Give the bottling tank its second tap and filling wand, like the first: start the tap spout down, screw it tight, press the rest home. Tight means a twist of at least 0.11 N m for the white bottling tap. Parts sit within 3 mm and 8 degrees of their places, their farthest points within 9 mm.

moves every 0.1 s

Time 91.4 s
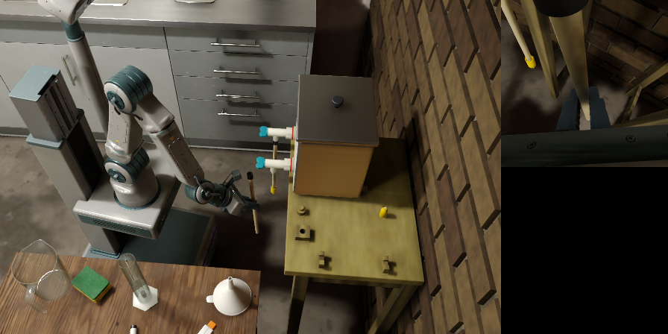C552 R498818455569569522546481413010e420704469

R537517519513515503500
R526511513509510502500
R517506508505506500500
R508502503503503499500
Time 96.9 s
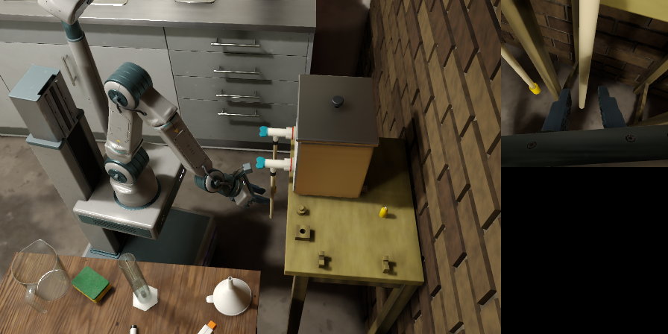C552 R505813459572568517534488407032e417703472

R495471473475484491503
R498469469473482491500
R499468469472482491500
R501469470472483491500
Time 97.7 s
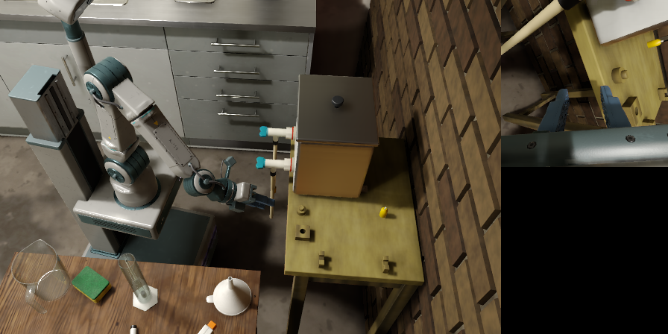C552 R508788435581558507558423474038e405700474

R520475480472481494500
R525477482472481495500
R529478484472481495500
R533479487473480495500
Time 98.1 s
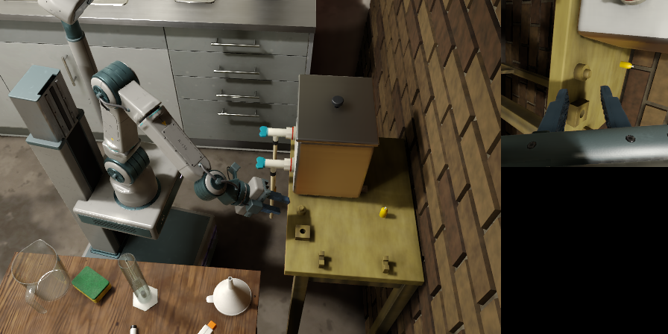C552 R518779429583555507553417518038e410701472

R537481488473480495500
R540485490473480494500
R542487493473480493500
R544491494473480493500
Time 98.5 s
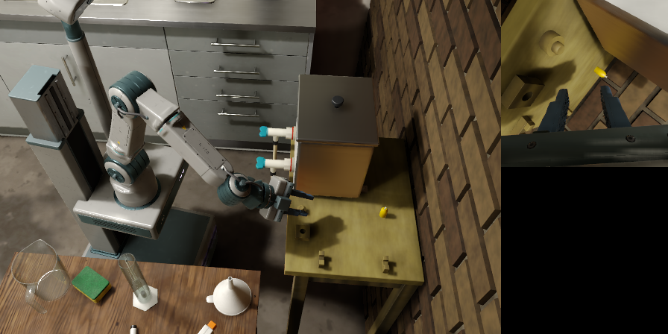C552 R537772424585551512531433568038e421705466

R546495496473480492500
R548500498473481491500
R549504500473482490500
R551509502474482489500
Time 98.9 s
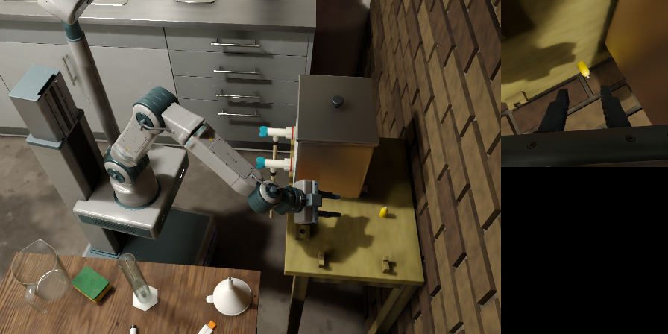C552 R557772424587546518500464593038e436712459

R552512504475483488500
R546512503478486489500
R537510504482489490500
R525507503487492493500
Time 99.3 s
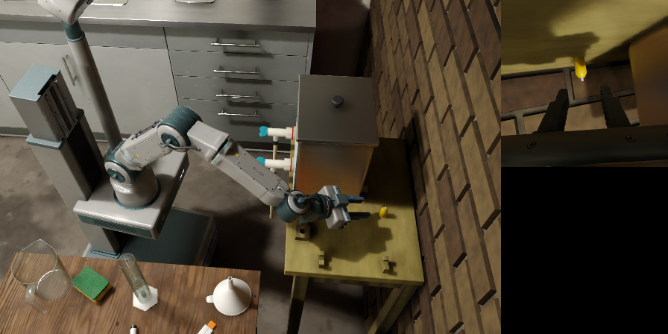C552 R574777425589540523479492597038e450723453

R516505502492496496500
R507502501496498498500
R502501500
hold
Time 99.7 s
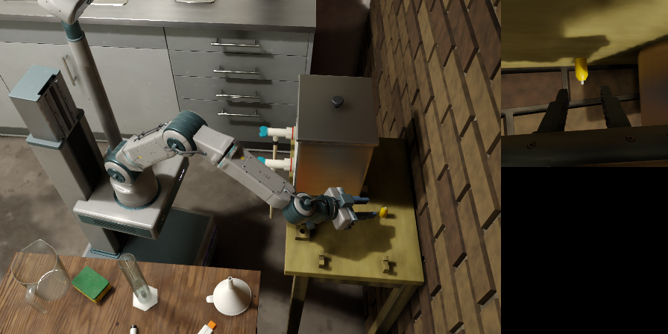C552 R579778426589538524474501597038e453726452

hold
R504503500
R509507501501500499500
R516512502
R520513503
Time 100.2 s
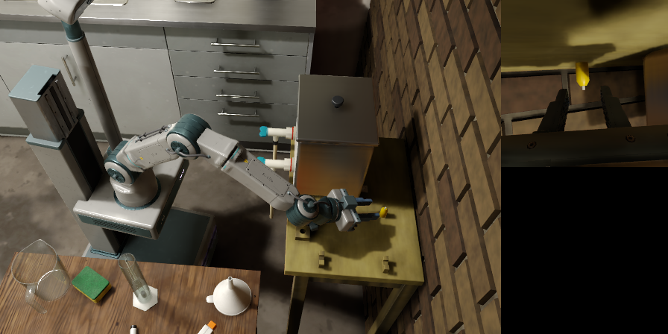C552 R582781426590537524474500597038e456729451

R520512504
R517510504
R514507503500501500500
R511505503
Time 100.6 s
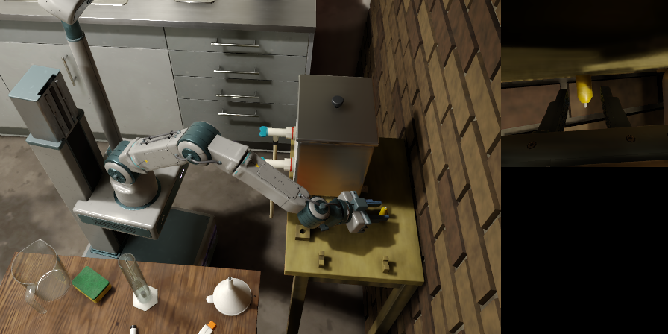C552 R590786428590537524474500597038e462736451

R506503501
hold
hold
R499499501500500500462
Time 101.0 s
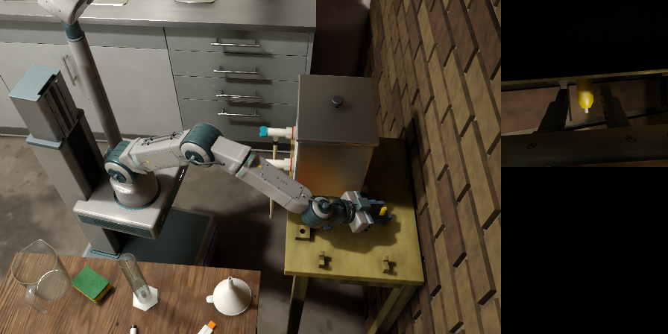C552 R591786428590537523475500597038e463737451

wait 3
R500500500
hold
hold
R495495498
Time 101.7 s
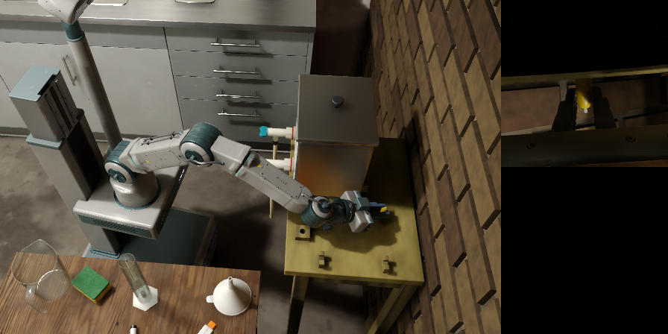C552 R591786428590537523475500597018e463737451

R489489497
R479484496499499501500
R469483497498499502500
R454484498497498504500
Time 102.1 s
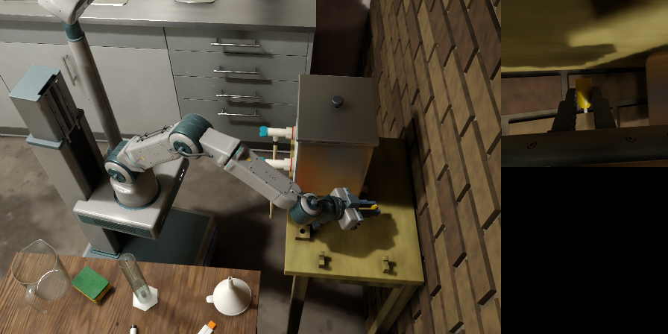C552 R581780427589539523474501597018e457729452

R442488500495497506500
R436490501494497508500
R435491502494496508500
R434490502494496508500
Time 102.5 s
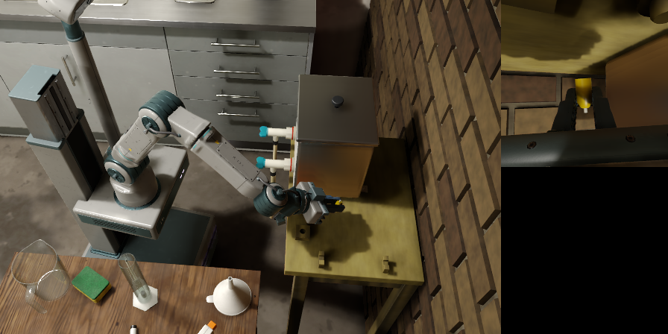C552 R554775427584550524469507595018e439714458

R434491501494496509500
R434494502493496509500
R434499502492495509500
R433506503491495511500
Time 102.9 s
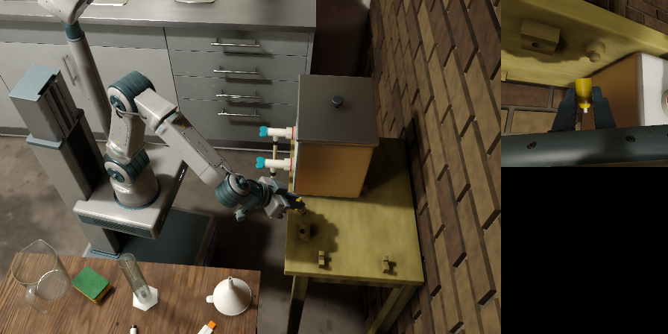C552 R529773428577560523463512592018e420704466

R435515504490495512500
R440529506488495513500
R447541507486495514500
R457551508485495515500
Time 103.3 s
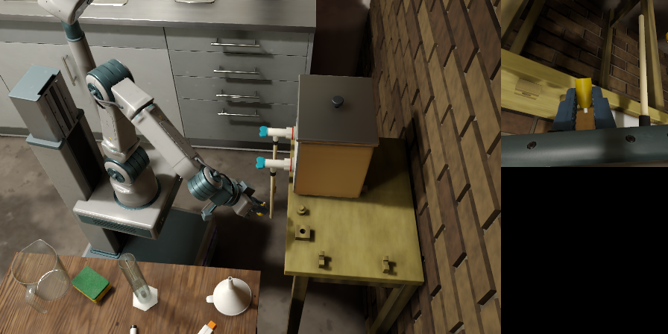C552 R501786431562578514453522586018e406701473

R467558509485496515500
R477563510486496514500
R484565510486496514500
R488566510487496513500
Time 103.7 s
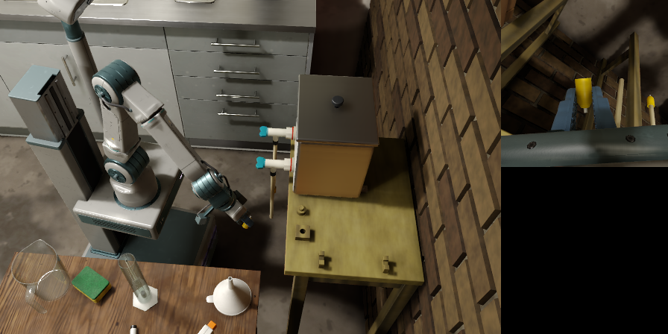C552 R492810434546589502444527578018e410701473

R490565511487495512500
R492564511486493511500
R495564513484491509500
R497563513481487506500
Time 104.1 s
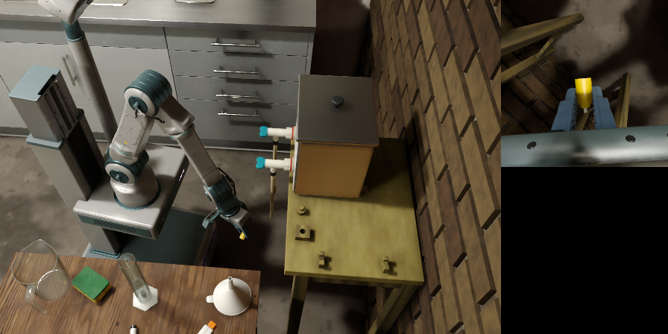C552 R489837439532594486432533565018e430707470

R500560513478483503500e555531484
R505550513476481500500e555536487
R509540513475479497500e555540499
R513528513474478494500
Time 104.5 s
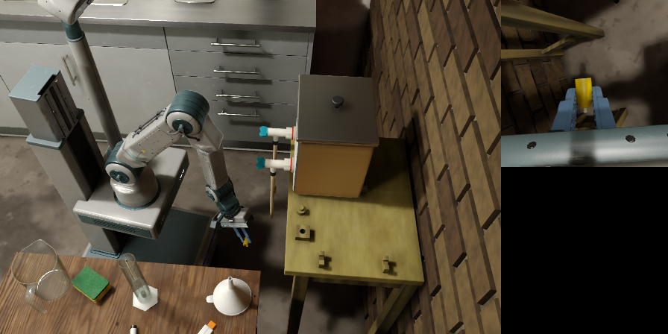C552 R491861445540584463417551524018e454722466

R515519512473479493500
R515510510472481492500
R516505509471483491500
R517500508470485491500e534549550
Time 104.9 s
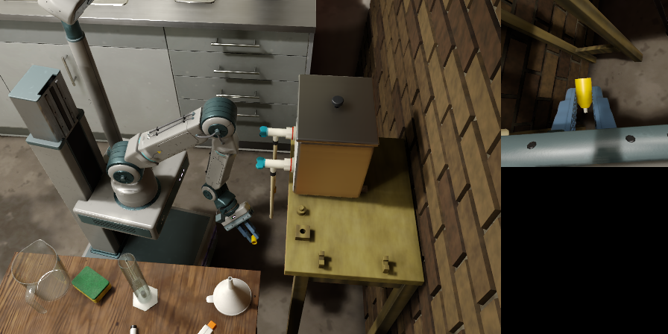C552 R497865450561559447423560478018e473741479

R517497508469487492500e527550556
R516495509467490493500e520551554
R515494508466492493500
R515494509466495493500
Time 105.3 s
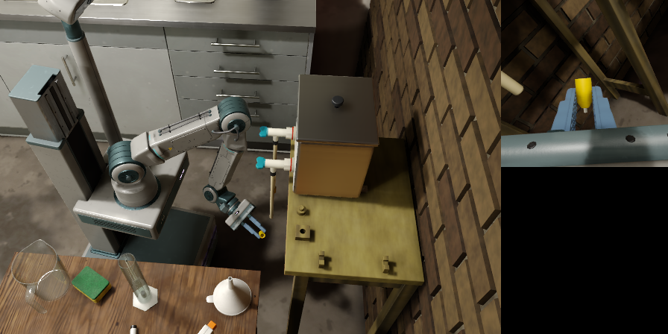C552 R503864453574528438434550444018e481762502

R514494509466498494500
R513495510466502495500
R512495510467504495500e493549541
R511495509469506496500e486550544
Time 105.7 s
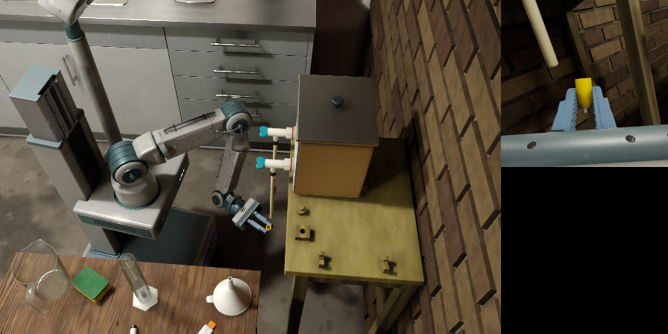C552 R510861457573485434436518425018e481784520

R509496509472507496500
R507497507479507497500
R504498504487506498500e486526523
R502499502494503499500e487516521
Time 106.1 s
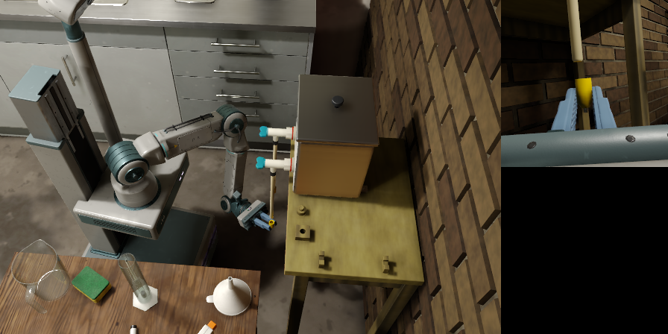C552 R512860459566464434430501429018e476799531

hold
R500500499
hold
hold
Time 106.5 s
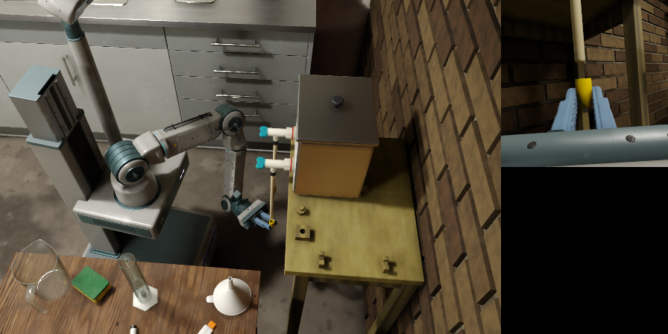C552 R512860460566463434430500429018e474800533

R500498501
R499496502
R499495502
R499495502
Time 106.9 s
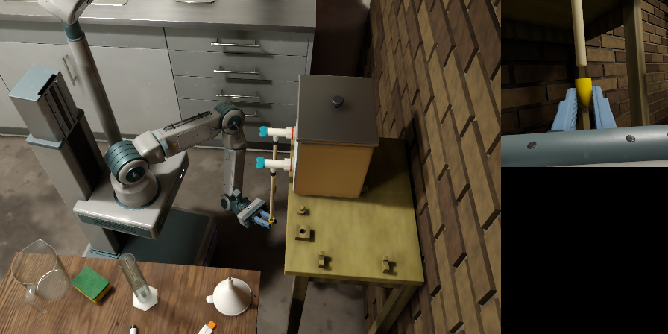C552 R512858461566464434430500429018e474799534

R499495501
R499494501
R500494500
R500494500
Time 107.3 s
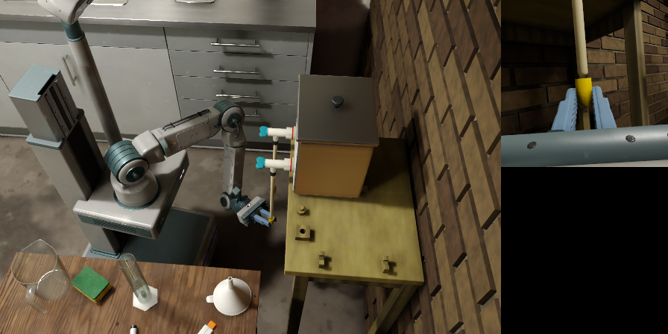C552 R512856461566464434430500429018e473796535

R500495500
R500495500
R500495500
R500494500
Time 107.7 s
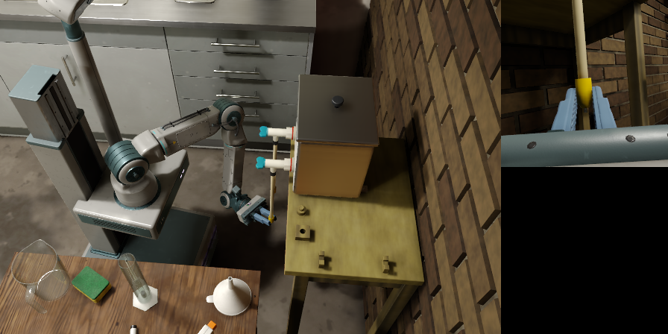C552 R512854461566464434430500429018e473794535

R500494500
R500494500
R500495500
R500495500500500500500
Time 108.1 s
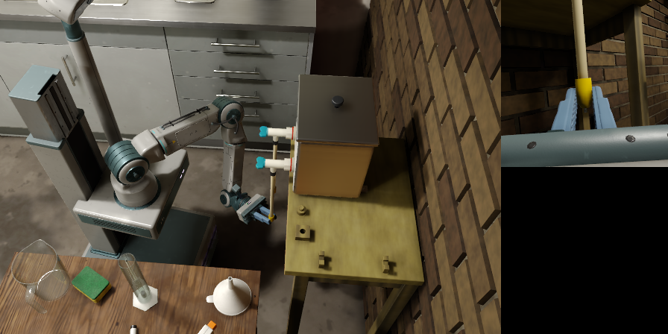C552 R512852461566464434430500429018e473792535

R500495500
R500496500
R500500500
hold
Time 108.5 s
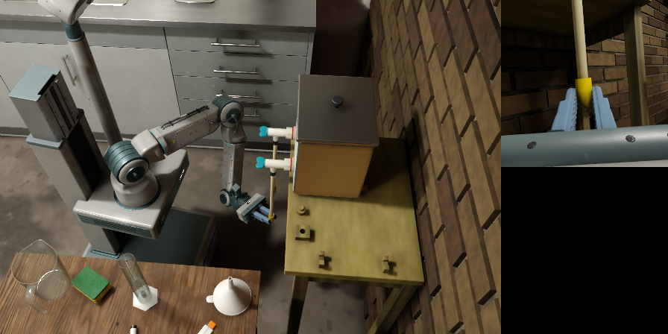C552 R512851461566464434430500429018e473792535

hold
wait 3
R500500498
R500500497
R500500497
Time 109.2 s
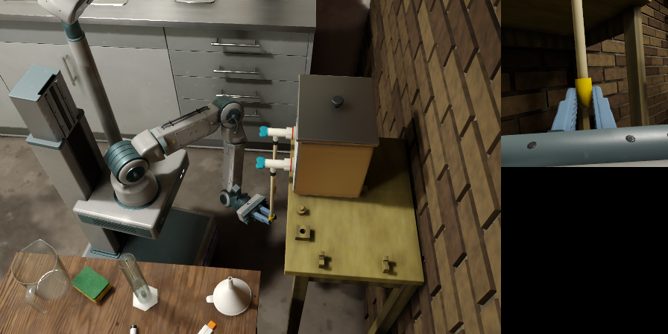C552 R512851461566464434430500429018e473792535

R500500499500500500520
hold
hold
hold
R499500500
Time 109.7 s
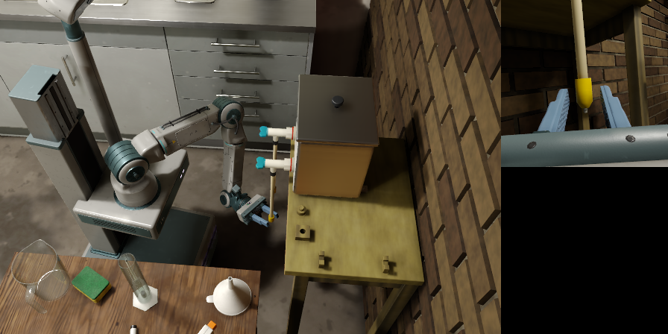C552 R512851460566464434430500429038e473792535

R495502504
R491505509
R485508515
R480511520
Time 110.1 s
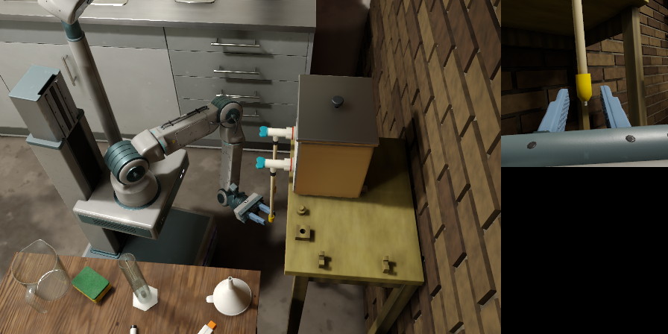C552 R508853464566464434430500429038e472794537

R477513523e482512524
R478512522e480513525
R483509517500500500500e485508518
R488507511
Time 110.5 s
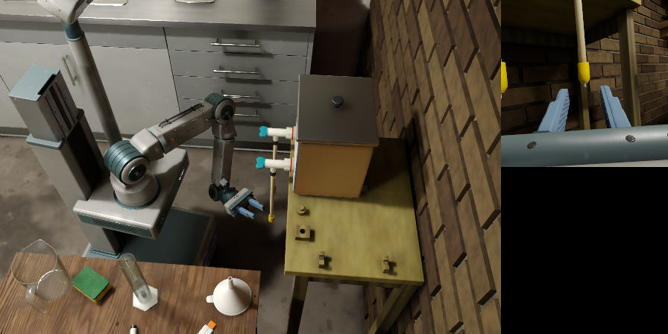C552 R499858473566464435430500429038e465798546

R494503506
R498501502
hold
hold
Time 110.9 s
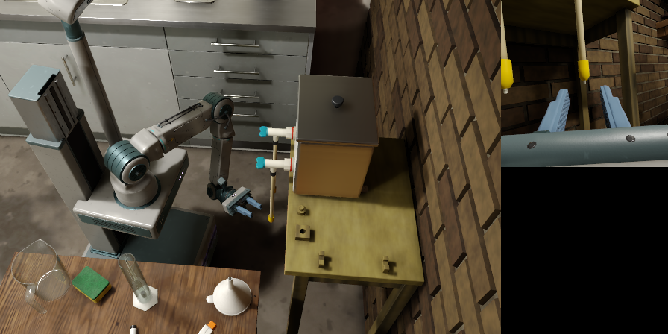C552 R498859474566464434430500429038e464799547

hold
hold
hold
hold
